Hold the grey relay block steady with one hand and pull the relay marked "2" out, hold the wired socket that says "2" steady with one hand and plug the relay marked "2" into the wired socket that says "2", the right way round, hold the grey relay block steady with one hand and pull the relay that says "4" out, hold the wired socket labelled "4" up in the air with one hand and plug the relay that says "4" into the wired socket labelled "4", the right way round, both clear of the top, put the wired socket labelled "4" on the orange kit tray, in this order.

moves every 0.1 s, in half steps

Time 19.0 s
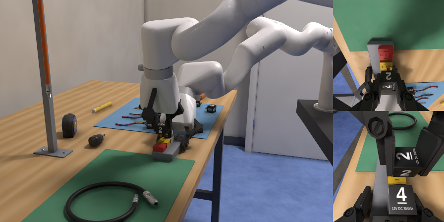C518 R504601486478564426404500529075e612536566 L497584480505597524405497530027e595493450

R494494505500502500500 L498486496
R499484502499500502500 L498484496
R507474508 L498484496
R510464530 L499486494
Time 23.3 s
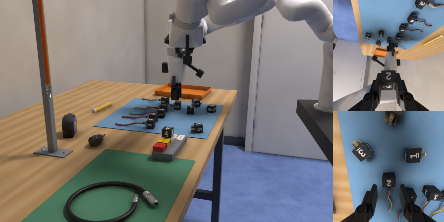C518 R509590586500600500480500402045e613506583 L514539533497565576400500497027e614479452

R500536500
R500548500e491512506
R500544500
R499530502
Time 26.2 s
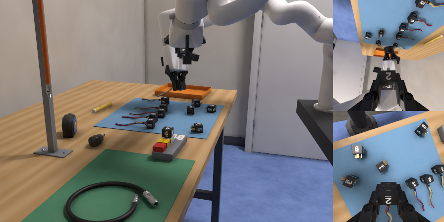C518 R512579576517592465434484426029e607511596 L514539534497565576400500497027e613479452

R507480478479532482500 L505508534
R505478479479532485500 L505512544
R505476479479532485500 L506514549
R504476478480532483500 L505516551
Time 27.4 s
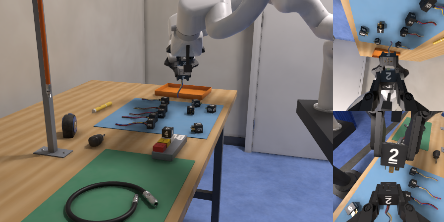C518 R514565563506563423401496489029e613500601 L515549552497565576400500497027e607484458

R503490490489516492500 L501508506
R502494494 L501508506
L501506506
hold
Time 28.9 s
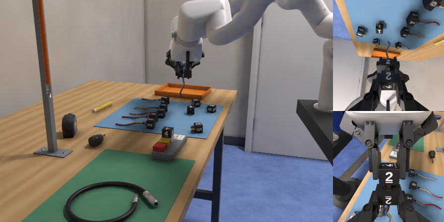C518 R515563562503559419400500496029e615497601 L515553555496564577400499496027e606485459

R500500500499500502500 L499504504501500498500
L500504503
R498498499501502498500 L500506503499498502500
R500496497504502495500 L502506504496496505500
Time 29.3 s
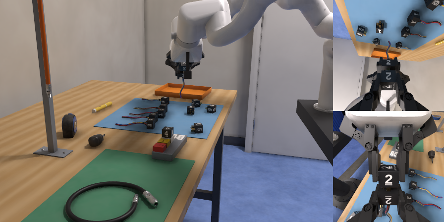C518 R515564562503559419400500497029e615497601 L515554556496564577400500495027e605486460

R500492493500500500500 L504508505500500500500
R502490491492496507500 L505510504503504492500
R499486487494496505500 L505512504
R501484486 L508514506498502499500
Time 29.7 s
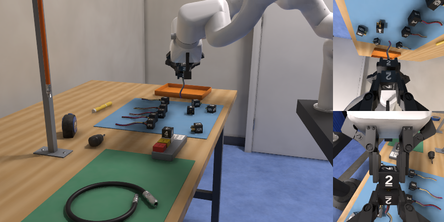C518 R515564562502558419400499496029e615497601 L515554556497563577400501496027e605486459

hold
hold
R501486488 L507516508
hold
hold
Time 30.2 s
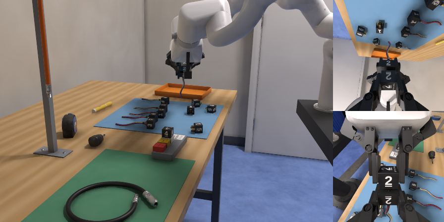C518 R515563562503558419400499496029e615497601 L515554556497564577400500496027e605486460

R500480483500500497500 L512520511494498501500
R501476478501502496500 L514522515490498503500
R501474478495496504500 L512524514495502496500
R498476479489492515500 L511524513504508488500
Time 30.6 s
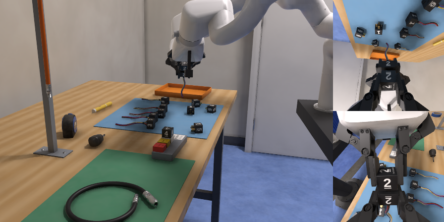C518 R515563562503559419400501497029e615497601 L515553556494566575400497494027e606485460

R499478477495496506500 L511528513500504493500
R501478478501502496500 L515524513493498502500
R500472480497498500500 L514520515497500500500
R498476479490492510500 L511524513504508491500
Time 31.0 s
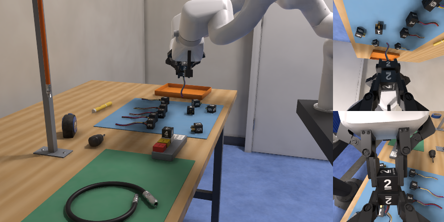C518 R515562562503559419400501497029e615497601 L515553556494566575400498494027e606485460

R499480477494496505500 L512530511500504493500
R503476480501502498500 L517524515493498502500
R501472481499500502500 L515520516497500500500
R498476479491494508500 L511526513504508491500
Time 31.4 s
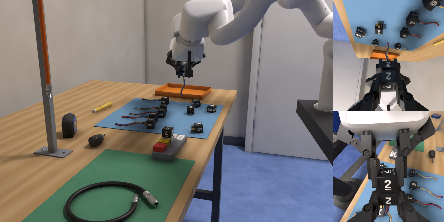C518 R515562562503559419400500497029e615497601 L515553556494566575400497494027e606485460

R498482479494496505500 L511530513500504493500
R501476478500500497500 L515524513493498502500
R500472480498498503500 L514520515496500499500
R498476479493494510500 L509526512503508490500
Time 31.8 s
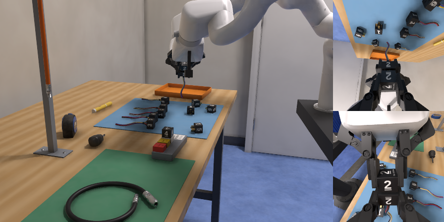C518 R515563562503559419400500497029e615497601 L515554557494566575400498494027e606485461

R498480479495496504500 L512530511500504493500
R503476480500502497500 L515524513495498504500
R501472481496498502500 L515520513497500500500
R500476480490492510500 L511526513504508491500
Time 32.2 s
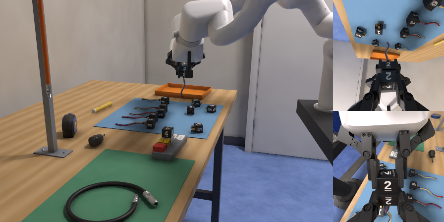C518 R515563562503559419400500497029e615497601 L515554557494566575400498495027e606485461

R498480479495496504500 L509528512500504493500
R500476480501502496500 L515524513493498502500
R500472480498498503500 L515520513497500500500
R498476479492492511500 L511526513504508491500
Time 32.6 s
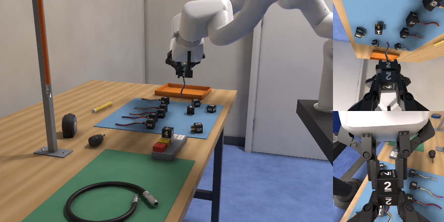C518 R515562562503559419400500497029e615497601 L515554557494566575400497494027e606486461

R500480480494496505500 L512530511502504491500
R501476481501502496500 L515524513494498501500
R501472481496500502500 L515520513497500500500
R498476479490494510500 L509526512504508491500
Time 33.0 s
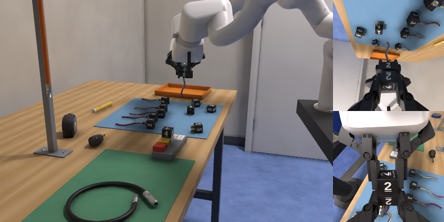C518 R515563562503559419400500497029e615497601 L515554557494566575400498494027e606486461

R498480479494496505500 L511528513500504493500
R500476480501502496500 L515524513493498502500
R501472481496498502500 L515520513497500500500
R498476479490492510500e502500494 L511526513504506491500
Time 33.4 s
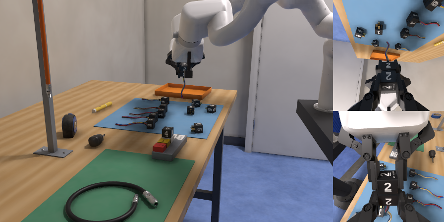C518 R515563562503559419400501497029e615497601 L515555557494566575400498495027e606486461

R498480479494496505500 L511530513500504493500
R500476480500502497500 L515522513493498502500
R501472481498498503500 L515520513498502499500
R500478480493494510500 L512526511504508491500
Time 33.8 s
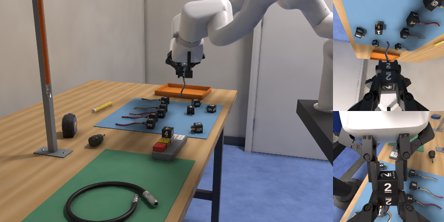C518 R515563562503559419400500497029e615497600 L515555557495566575400498495027e606486461

R498480479495496504500 L510530510502504494500
R500474480500502497500 L515522513493498502500
R500472483496498502500 L514520515498500499500
R498478479491494508500 L511526513504506491500
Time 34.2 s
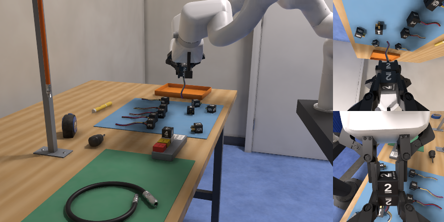C518 R515562562503559419400500497029e615497600 L515555557495566575400498495027e606486461

R498480479495496504500 L511528513502504494500
R500476480500502497500 L515524513493498502500
R501472481498500499500 L515520513495498504500
R499478482495498504500 L512524511500502497500
